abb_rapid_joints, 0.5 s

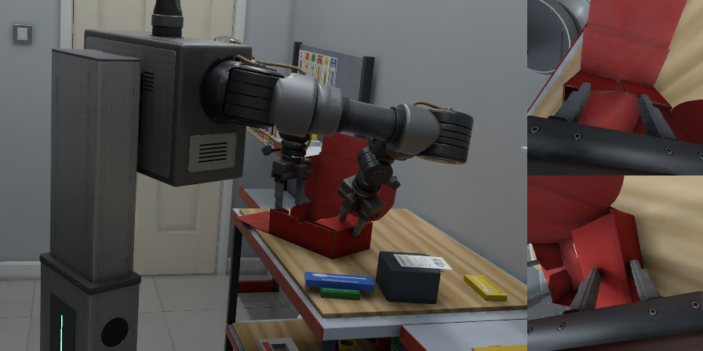R joints 81 39 -99 106 -46 -12 -27, 542 -143 92, 25 45 -86, 1 -89 -46, 45. L joints 95 6 -114 85 -67 6 80, 536 73 93, 1 0 -100, 100 2 1, 69. Torso joints 801. Base. Camera -794 -1184 599, 68 70 -23, 73 -68 8
T_ROB_R: MoveAbsJ [80.7,39.3,-99.5,106.2,-45.8,-12.5,-27.3], vmax, fine, tool0;
T_ROB_R: g_MoveTo 44.9;
T_ROB_L: MoveAbsJ [94.5,6.5,-113.8,85.5,-67.1,5.9,80.3], vmax, fine, tool0;
T_ROB_L: g_MoveTo 69.2;
Set_torso [800.9];
Set_base [0.0,0.0,0.0];

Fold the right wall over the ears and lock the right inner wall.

T_ROB_R: MoveAbsJ [85.1,20.0,-108.5,96.1,-65.1,-20.7,-16.2], vmax, fine, tool0;
T_ROB_R: g_MoveTo 30.5;
T_ROB_L: MoveAbsJ [93.8,6.2,-114.3,84.1,-66.8,6.3,79.2], vmax, fine, tool0;
T_ROB_L: g_MoveTo 70.2;
Set_torso [798.4];
